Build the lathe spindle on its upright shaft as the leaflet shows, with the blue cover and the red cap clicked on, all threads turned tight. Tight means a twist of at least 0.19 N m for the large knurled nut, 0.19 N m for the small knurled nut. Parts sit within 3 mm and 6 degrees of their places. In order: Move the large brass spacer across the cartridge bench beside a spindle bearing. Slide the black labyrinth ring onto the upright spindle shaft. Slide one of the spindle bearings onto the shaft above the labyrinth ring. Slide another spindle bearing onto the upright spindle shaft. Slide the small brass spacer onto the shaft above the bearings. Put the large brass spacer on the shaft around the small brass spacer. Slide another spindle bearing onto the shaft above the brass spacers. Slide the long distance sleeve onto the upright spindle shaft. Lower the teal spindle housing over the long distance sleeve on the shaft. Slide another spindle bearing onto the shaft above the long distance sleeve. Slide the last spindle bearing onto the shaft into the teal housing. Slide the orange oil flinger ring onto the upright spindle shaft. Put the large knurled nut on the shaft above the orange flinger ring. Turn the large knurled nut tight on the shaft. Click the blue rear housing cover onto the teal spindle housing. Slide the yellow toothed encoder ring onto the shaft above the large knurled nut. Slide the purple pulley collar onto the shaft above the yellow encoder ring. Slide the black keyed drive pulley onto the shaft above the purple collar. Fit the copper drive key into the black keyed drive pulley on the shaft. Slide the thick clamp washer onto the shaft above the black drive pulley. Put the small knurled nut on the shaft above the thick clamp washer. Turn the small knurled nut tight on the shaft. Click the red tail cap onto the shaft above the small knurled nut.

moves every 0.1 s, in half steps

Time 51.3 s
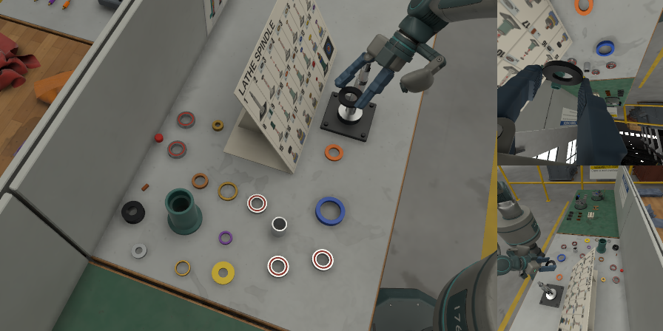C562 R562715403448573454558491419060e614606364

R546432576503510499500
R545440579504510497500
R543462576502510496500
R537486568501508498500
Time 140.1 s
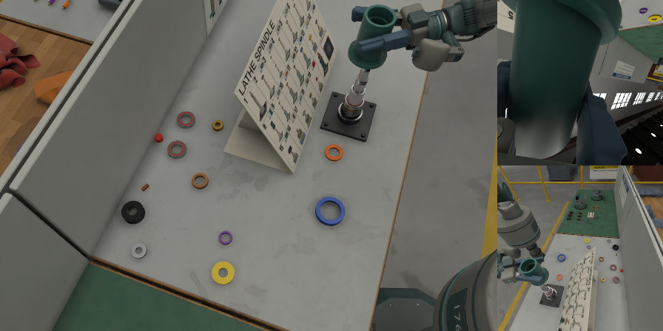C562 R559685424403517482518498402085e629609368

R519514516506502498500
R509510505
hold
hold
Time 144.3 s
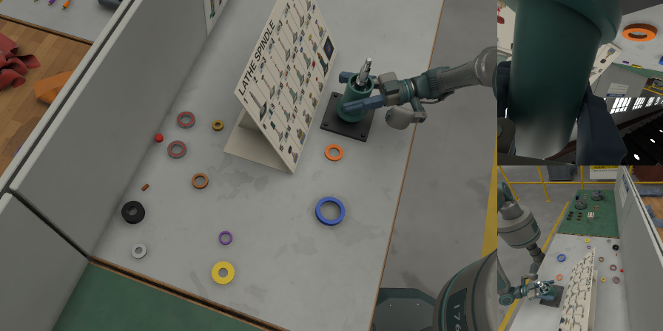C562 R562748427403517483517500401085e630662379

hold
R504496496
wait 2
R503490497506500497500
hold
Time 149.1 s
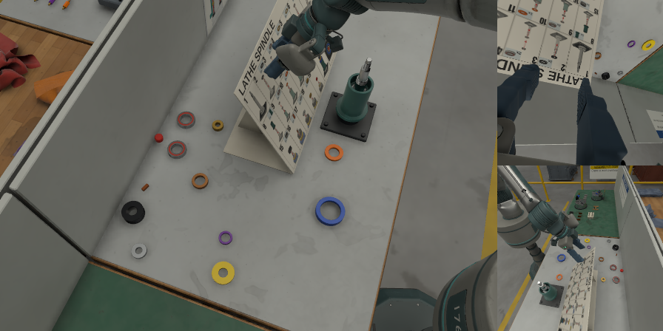C562 R510693410449586498478485404064e591593343

B500499500
B500492500
B500480500
B500467500
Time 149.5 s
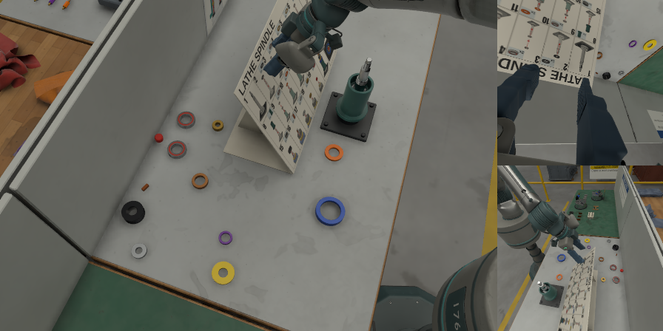C562 R510693413449586498478485404064e591593347

B499457500
B499449500
B499444500
B500442500
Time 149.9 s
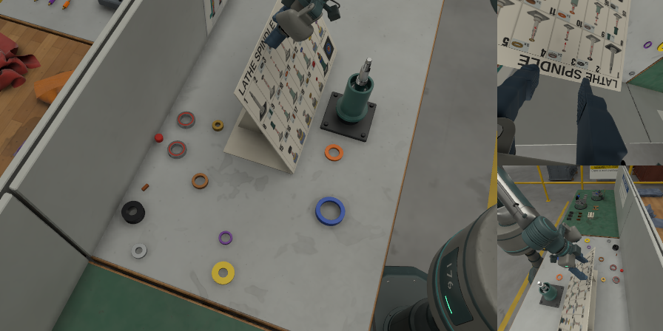C562 R511693432449586498478485404064e592593369

B500443500
B499447500
B499454500
B500463500
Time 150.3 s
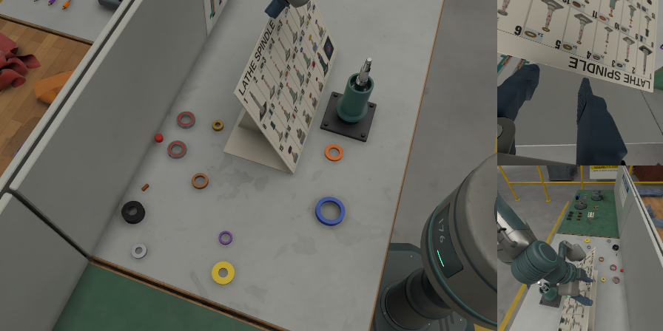C562 R511694458449586498478485404064e592593391

B500474500
B500487500
hold
hold
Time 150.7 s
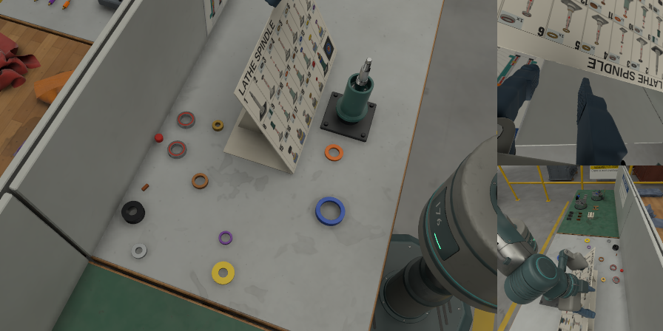C562 R511693465449586498478485404064e593592398

hold
hold
hold
hold
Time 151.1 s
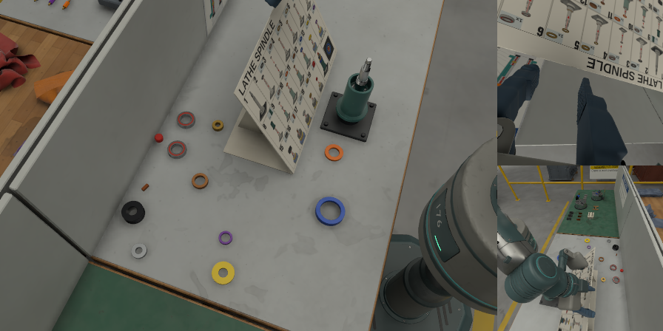C562 R511693465449586498478485404064e592593398

hold
R481494490502502499500
R459492481503506497500
R436500471504508494500
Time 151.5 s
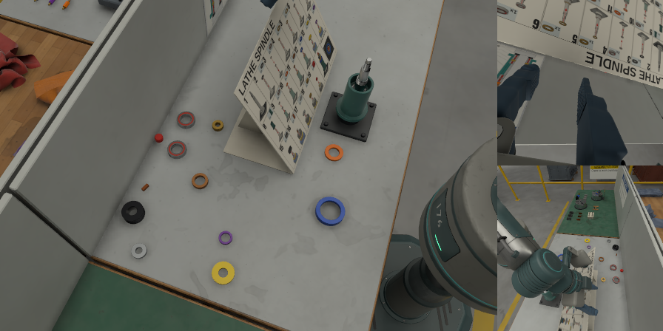C562 R509693464450586499477485404064e590593397

R422510463504510494500
R411524459504512494500
R407534456505514496500
R405542453506514498500
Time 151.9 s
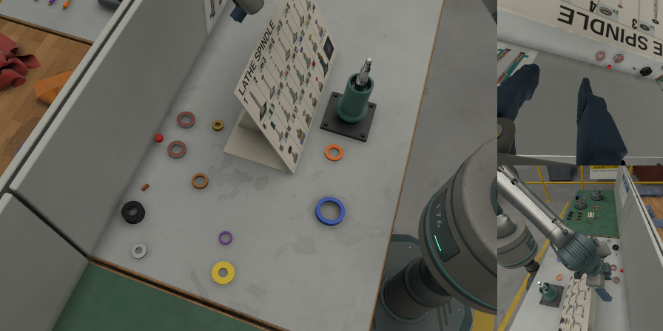C562 R488698455455589506467490406064e578599392

R407546449505514498500
R410550449505512497500
R414552446506512499500
R419558445507514501500
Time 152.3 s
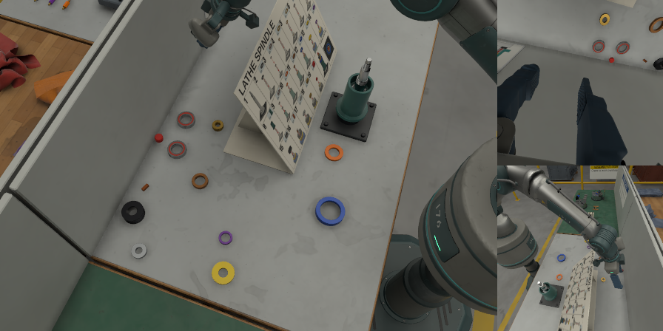C562 R467710445458590514458494409064e564611386

R425562442508514503500
R435570440507514505500
R446576437506514506500
R456580433506512506500
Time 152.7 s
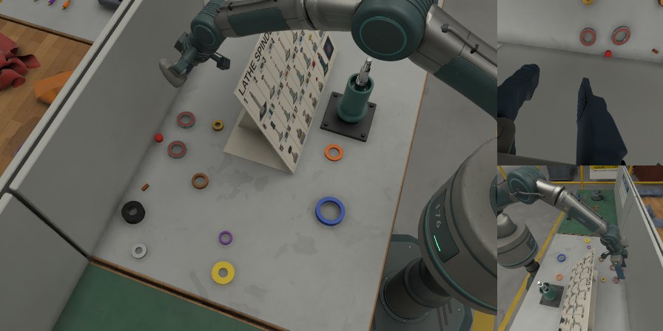C562 R453723434458588521450497414064e553624378

R462584429504512507500
R470588429503512505500
R471588430502510503500
R475588432501510504500
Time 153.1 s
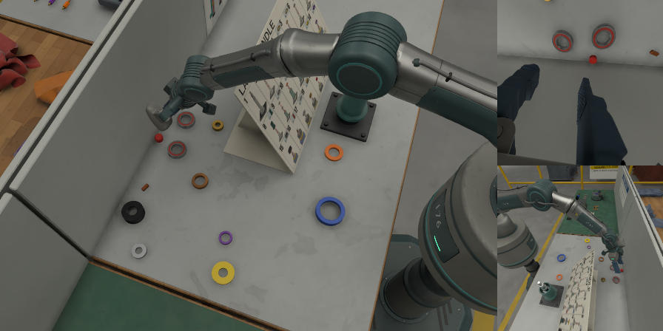C562 R445743419458587527442498418064e545638370

R478588434501512504500
R483582442501510504500
R487574453501506504500
R495560473501504504500
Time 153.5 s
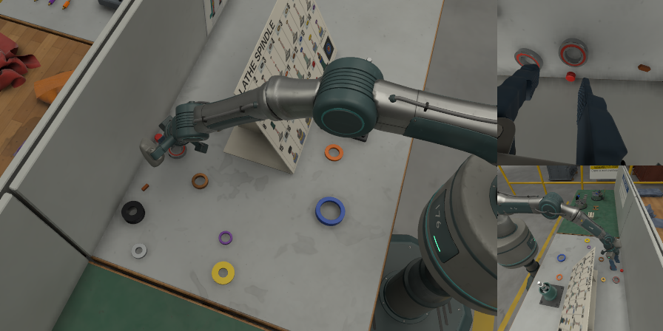C562 R439764405458585531436497423064e541655362

R501546486
R502522493
hold
hold
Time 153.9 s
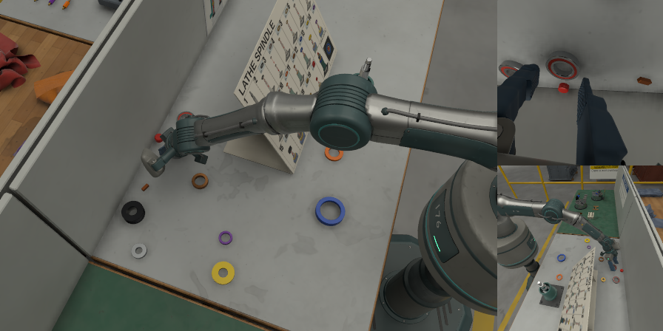C562 R438771404458585532436496424064e541662361

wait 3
R504496499
hold
R504496499
hold
hold
R507504502
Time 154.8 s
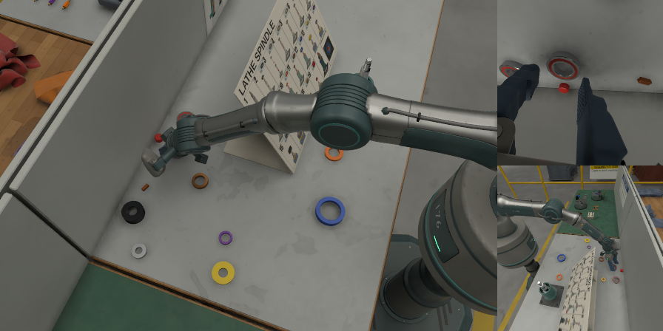C562 R438771404458585532436496424064e541661361

R508514506
R507520505
R503518500
R503510497
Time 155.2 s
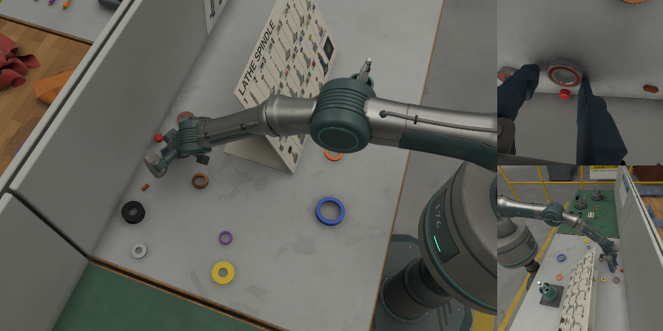C562 R439775405458585531436496424064e542666362

hold
R504504499500500500482
hold
hold
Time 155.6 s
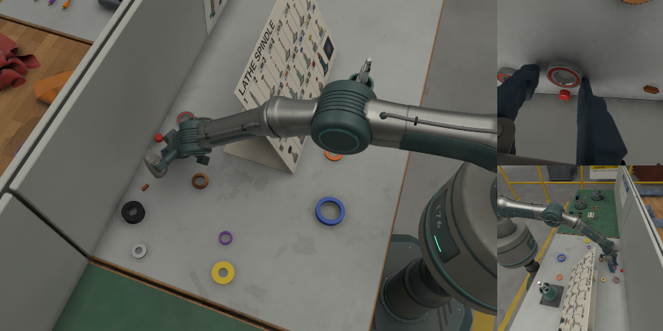C562 R439775405457585531436496423064e542667362

hold
hold
hold
R506504497500500500492
hold
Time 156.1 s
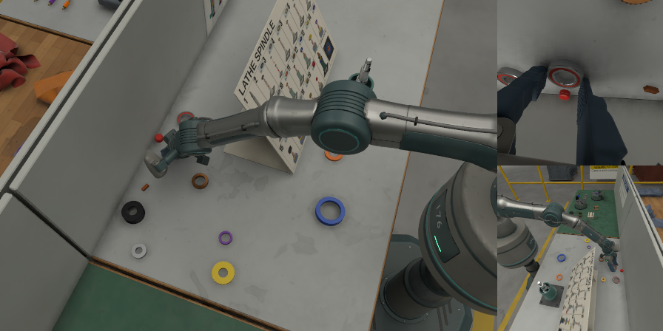C562 R439775405457585531436496423053e542667362

hold
R504480499
R506456500500502500500
R511424509501506499500
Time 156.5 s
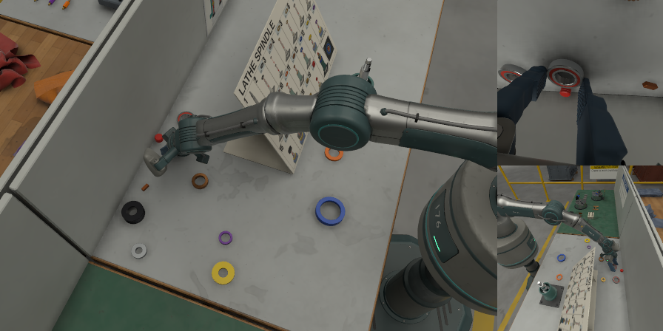C562 R439773405457585531436496424053e541662362

R523406517500512497500
R533394527499516496500
R541390533500518494500
R545388534501520493500
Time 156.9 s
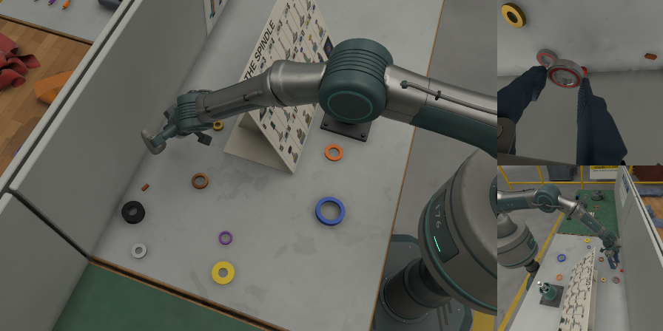C562 R444754410462586535429497430053e543640364

R548388533503522494500
R548388533502524494500
R551388536504524495500
R554390535505524496500
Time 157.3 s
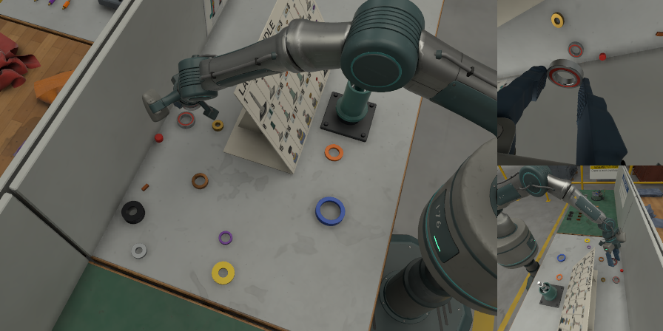C562 R455727418472586542417500444053e549620365

R558392535504524498500
R564396533504526498500
R571402534504526498500
R582410533505528498500
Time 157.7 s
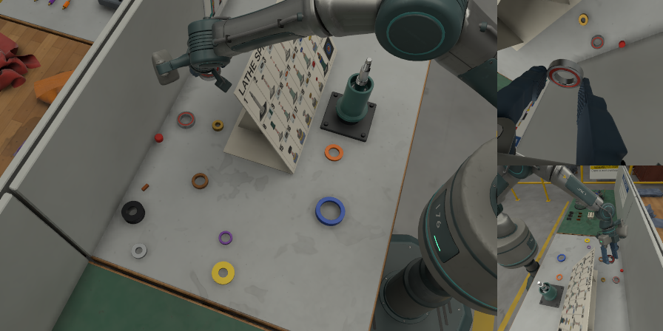C562 R469706426481585549408502460053e557603365

R593420532504530500500
R602436531502532501500
R613454528500534500500
R618474523501534498500
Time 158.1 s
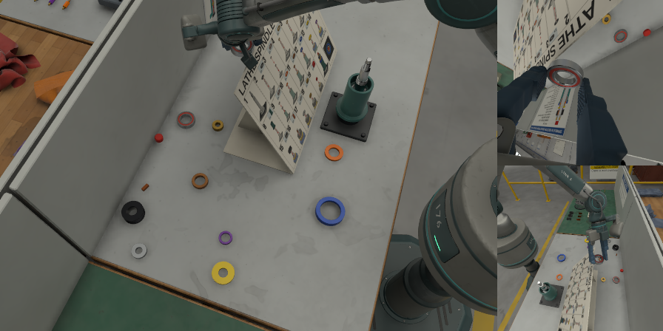C562 R490693433492584553402502482053e569589365

R622488520500534498500
R625498517500532500500
R625504516500532502500
R624508516502532502500
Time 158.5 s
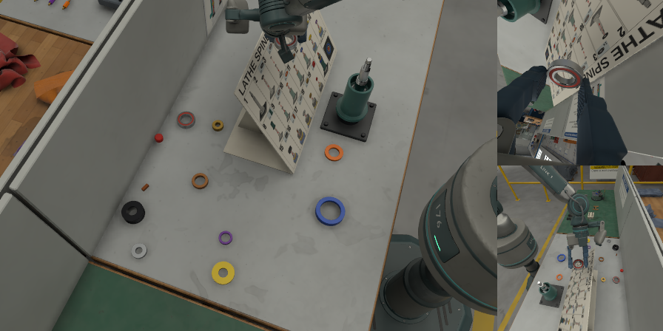C562 R513692437502584554400501503053e579580366

R623512514500532500500
R624514514500532500500
R624514513500532502500
R622518512500530502500
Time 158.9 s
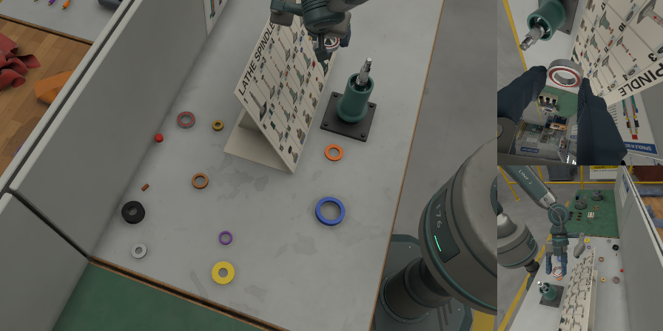C562 R542696441514585552404498528053e588575369

R621520510501530502500
R606526509501528502500
R588530506501522502500
R560534502502516499500
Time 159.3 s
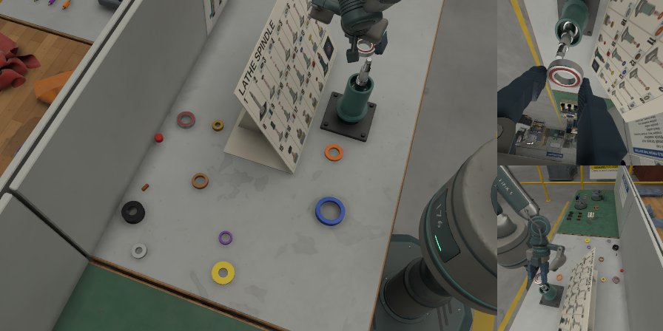C562 R565702443522585548412496547053e594574373

R533534497
R514520496500504500500
hold
hold
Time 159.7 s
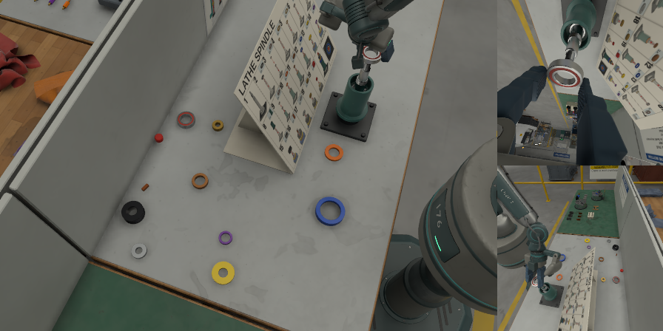C562 R569708443524585548414496551053e593576376

hold
R501512497
R500530496
R500546496
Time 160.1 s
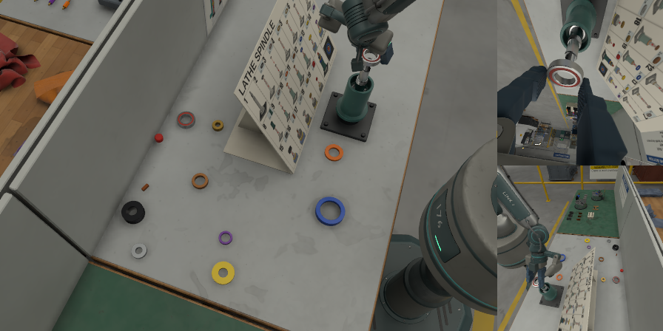C562 R569710443524585547414496551053e591577377

R501554494
R502552496
R502548496
R502540496
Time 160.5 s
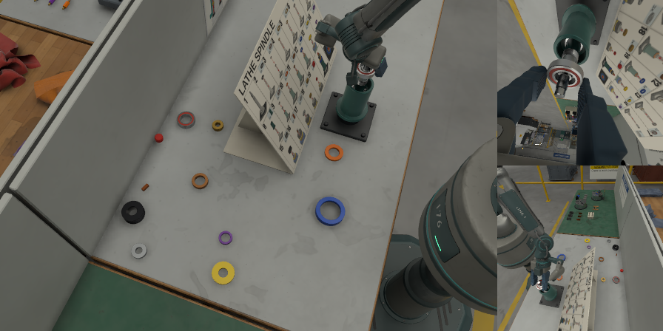C562 R569723443524585547414496551053e585585382

R503530498
R503522498
R503520498
R502520496
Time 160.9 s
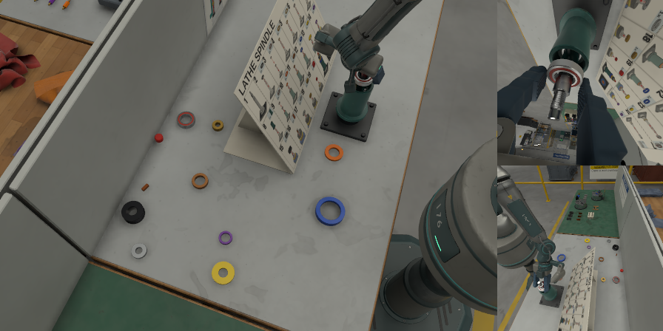C562 R569729443524585547414496551053e583589385

R501518497
R502516496
R502510496500500500510
hold
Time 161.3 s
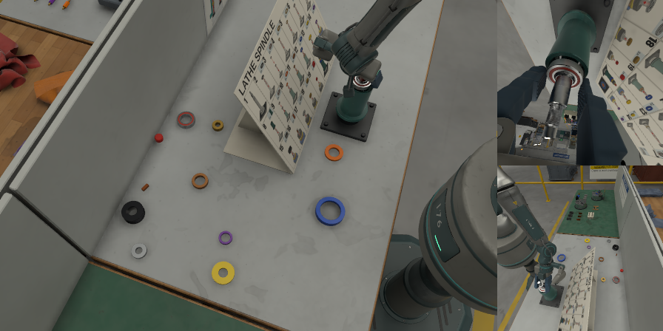C562 R569733443524585548414496550053e581592387

R502498496
hold
hold
R499498498
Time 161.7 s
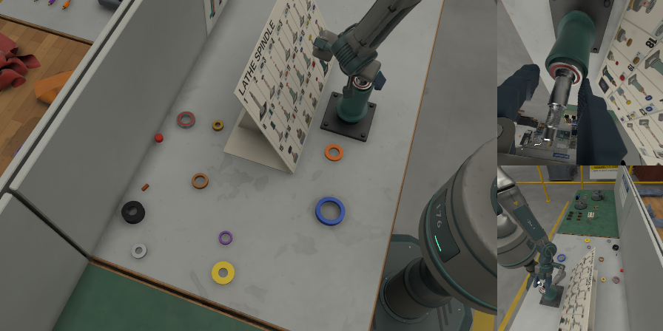C562 R569733443524584548414496550064e581592387

R497498499
hold
hold
hold
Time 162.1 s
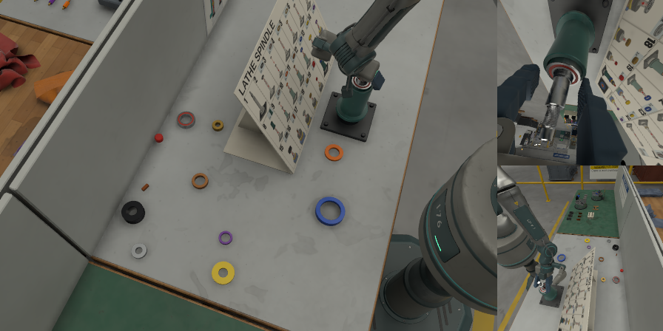C562 R568733443524585548414496550064e580592387

R502486499
R503476498500500500474
R513480494504500507500
R521488489507500512500
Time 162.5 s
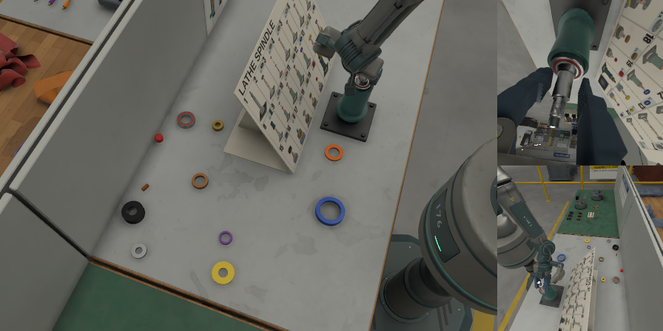C562 R570730443521584549414492550037e582590386

R517496489
hold
hold
hold
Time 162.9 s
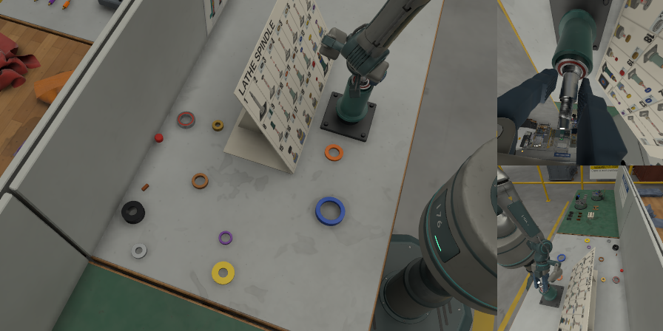C562 R571730442520584550414490550038e583588385

hold
R503498498
R503502498
R502506499
R502508499
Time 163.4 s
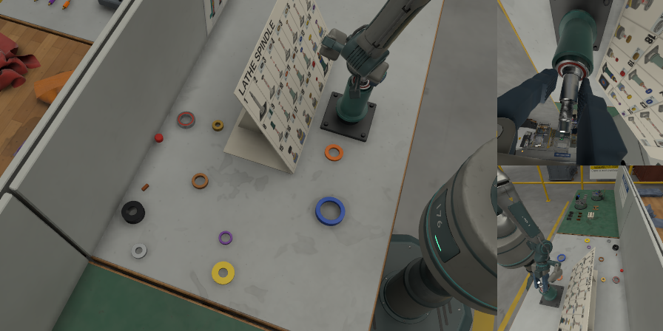C562 R571731442520584550414490550038e583589386

R503510498
R503510498
hold
R500500497
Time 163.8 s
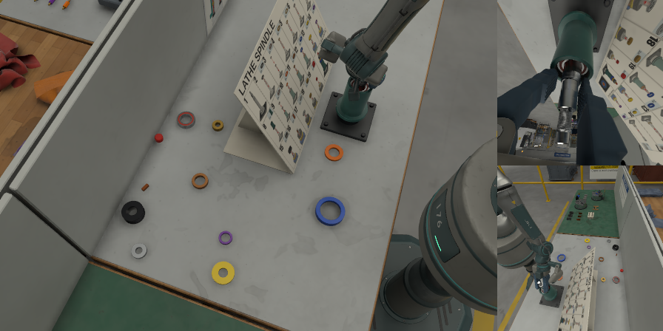C562 R571733442520584550414490550038e582591387

hold
hold
R495478486
R484458474501498502500
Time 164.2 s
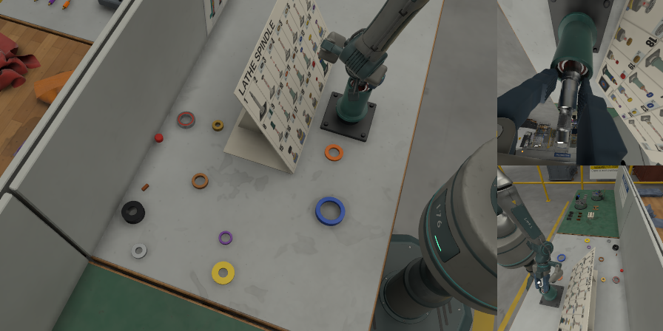C562 R571733442520584550414490550038e582590386

R463444465503494500500
R442440463505490497500
R420436461507484493500
R408434462506478491500
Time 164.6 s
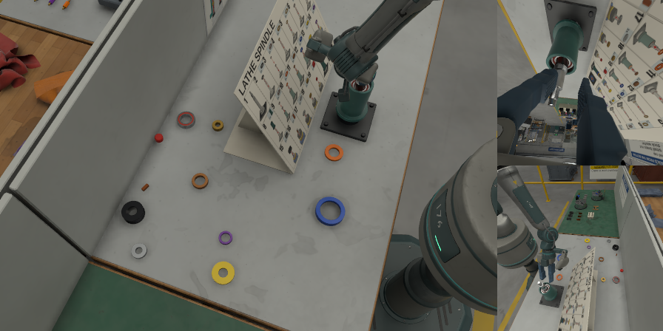C562 R558720433517582555410491543038e581583374

R402434468507476491500
R399436476509476491500
R396438483509474491500
R393438490509472490500
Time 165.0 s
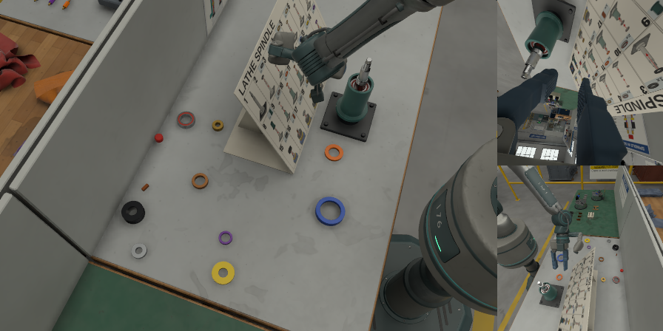C562 R536706428512577562403495525038e578580363

R392442496510472491500
R389446501508472492500
R385454502509470491500
R384462499507470491526
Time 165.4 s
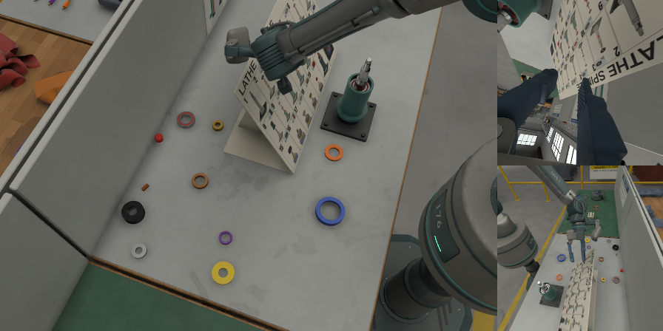C562 R514696428505573568400501506038e572583359

R380476497508470492500
R380488498507468493500
R381514494505468493500
R388538493504470493500
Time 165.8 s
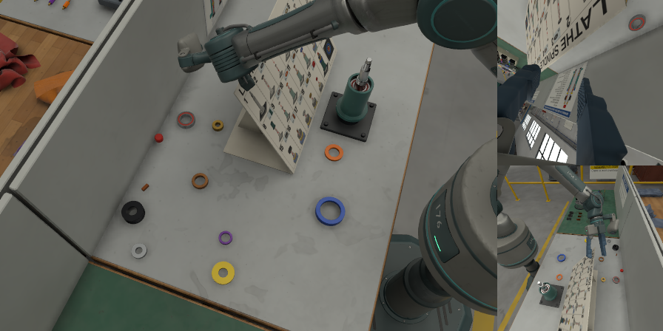C562 R484693428494570571402510481064e562594358

R401564492504472495500
R414582492502474496500
R431598488499476497500
R446606485501480498500
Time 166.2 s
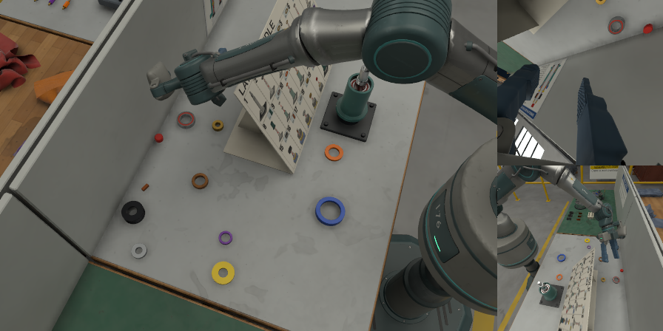C562 R464710426484570570408515464064e550612359

R459612486500482500500
R466618485497482500500
R473620489494482501500
R474622494493484502500
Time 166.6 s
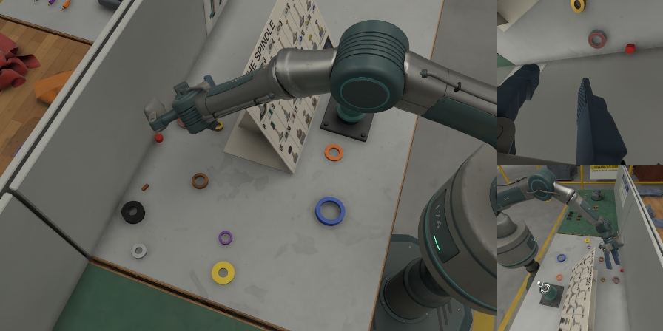C562 R455735424476571566414516452064e543632360

R472620504488484505500
R467616513483482509500
R464600524484482515500
R467582527485484516500
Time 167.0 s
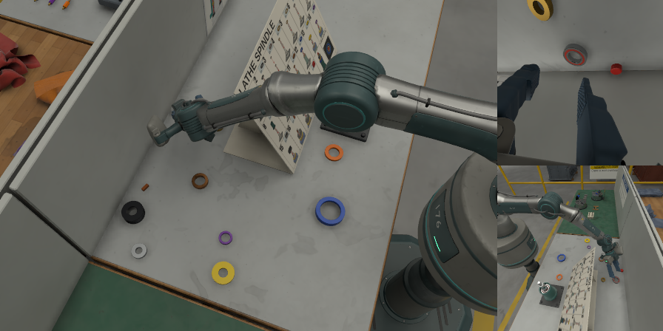C562 R447760426465576555420506441064e542655366

R478562523490488515500
R491546514495492512500
R501526506
hold
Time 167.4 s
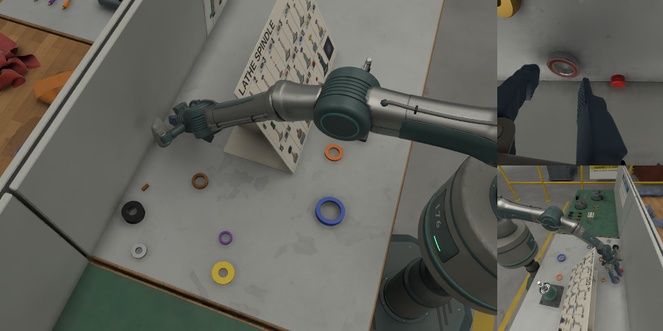C562 R443770430456575549423498436064e544668370

hold
hold
hold
hold
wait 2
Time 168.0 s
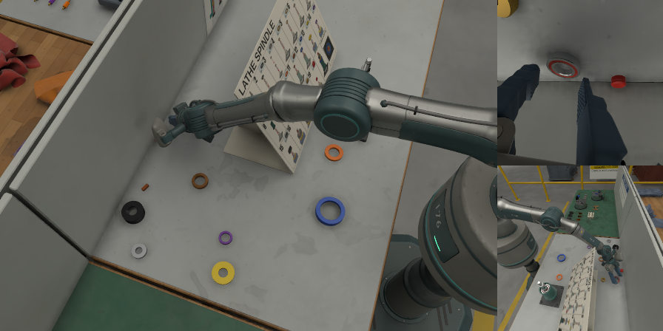C562 R443771430456575549423497436064e544668370

R509506502
R510514503
R509516502
R506512499500500500500
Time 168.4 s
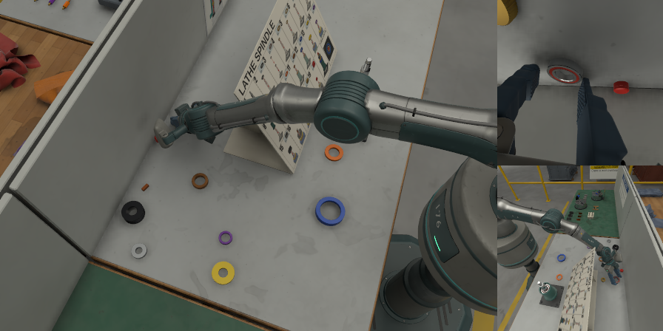C562 R444773431456575549423497436064e545671370

R507510498
R504502498
R504504498
hold
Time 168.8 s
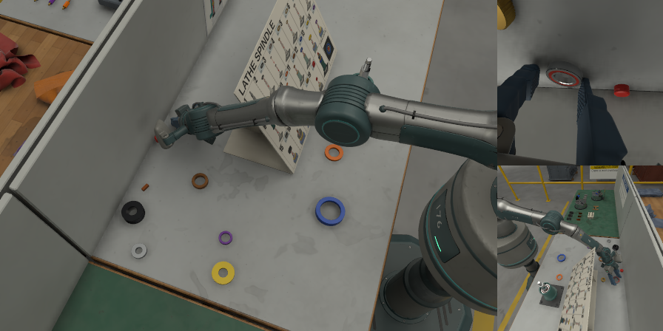C562 R444775431456575549423497436064e545674370

R504504498500500500482
hold
hold
hold
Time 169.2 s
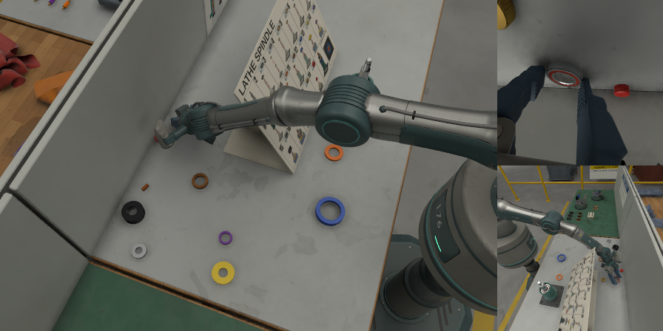C562 R444775431457576549423498436054e545674370

hold
hold
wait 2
R505480497
R507458491504498495500
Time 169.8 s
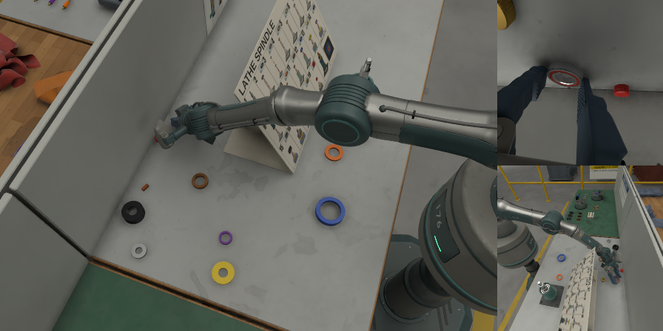C562 R444774431457576549423497436053e545672370

R513436477509490482500
R525432464513484469500
R528422469512478462500
R529412482508476460500
